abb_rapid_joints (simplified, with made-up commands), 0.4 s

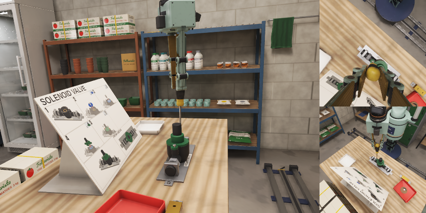R joints -17 25 112 0 43 165, 669 198 259, 0 0 -100, -54 84 0, 32. Torso joints 162. Camera 520 949 362, 27 -93 -23, -96 -27 -6
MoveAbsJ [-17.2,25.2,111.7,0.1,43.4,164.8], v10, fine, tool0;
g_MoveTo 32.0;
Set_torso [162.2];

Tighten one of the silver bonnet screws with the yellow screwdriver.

MoveAbsJ [-17.5,24.9,111.1,-0.2,44.1,162.3], v20, fine, tool0;
g_MoveTo 0.7;
